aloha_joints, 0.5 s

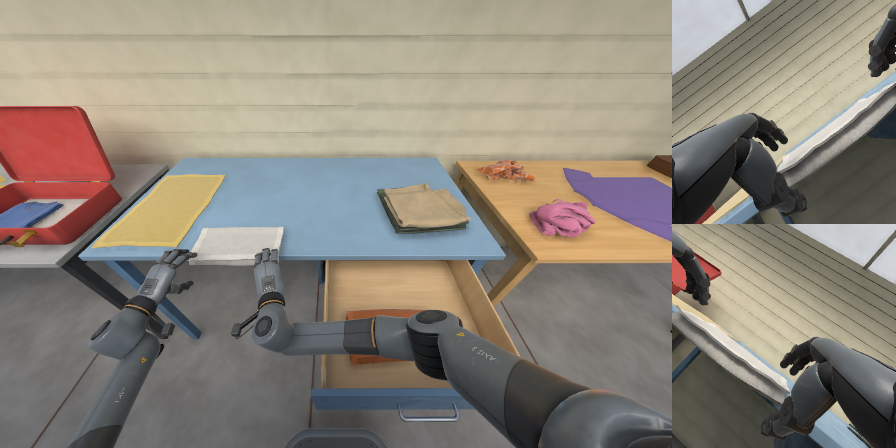R joints 46 2 -91 65 -46 -69 115, 543 213 844, 73 19 -66, 64 16 75, 74, tips 17 2 124, 28 92 125, 6 92 125, -17 92 121. L joints -16 28 8 85 -29 25 58, 542 451 846, 77 -9 -63, -63 7 -77, 74, tips 17 -2 124, 28 -92 125, 6 -92 125, -17 -92 121. Torso joints 657. Base. Head 0 43. Camera 133 0 1418, 73 0 -68, 0 -100 0
[-0.274, 0.497, 0.143, 1.479, -0.515, 0.435, 1.005, 0.77, 0.017, -0.002, 0.124, 0.028, -0.092, 0.125, 0.006, -0.092, 0.125, -0.017, -0.092, 0.121, 0.806, 0.043, -1.583, 1.139, -0.809, -1.197, 2.001, 0.77, 0.017, 0.002, 0.124, 0.028, 0.092, 0.125, 0.006, 0.092, 0.125, -0.017, 0.092, 0.121, 0.657, 0.000, 0.000, 0.000, 0.000, 0.750]

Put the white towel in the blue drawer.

[-0.047, 0.462, 0.119, 1.227, -0.481, 0.503, 0.910, 0.77, 0.017, -0.002, 0.124, 0.028, -0.092, 0.125, 0.006, -0.092, 0.125, -0.016, -0.092, 0.121, 0.939, -0.124, -1.673, 0.729, -0.752, -1.069, 2.238, 0.77, 0.017, 0.001, 0.124, 0.028, 0.092, 0.125, 0.006, 0.092, 0.125, -0.016, 0.092, 0.121, 0.657, 0.000, 0.000, 0.000, -0.001, 0.750]
